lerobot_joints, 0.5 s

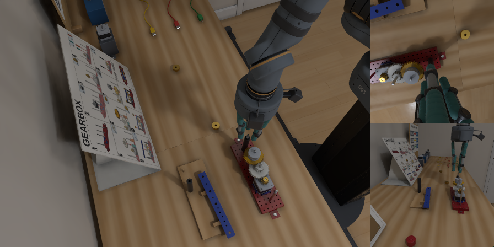R joints 71 -86 33 123 -6 27 -24, 414 -69 127, 0 1 -100, 51 -86 0, 26. Torso joints 823. Base. Camera 666 251 868, -12 -48 -87, -95 32 -5
{"j1.pos": 71.2, "j2.pos": -85.6, "j3.pos": 33.3, "j4.pos": 122.8, "j5.pos": -6.0, "j6.pos": 27.3, "j7.pos": -23.9, "grip.pos": 20, "t1.pos": 823.1, "forward.pos": 0.0, "left.pos": 0.0, "turn_left.pos": 0.0}

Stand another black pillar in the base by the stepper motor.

{"j1.pos": 55.6, "j2.pos": -69.9, "j3.pos": 40.4, "j4.pos": 101.4, "j5.pos": -11.5, "j6.pos": 44.2, "j7.pos": -27.7, "grip.pos": 23, "t1.pos": 823.1, "forward.pos": -0.1, "left.pos": -0.1, "turn_left.pos": 0.0}
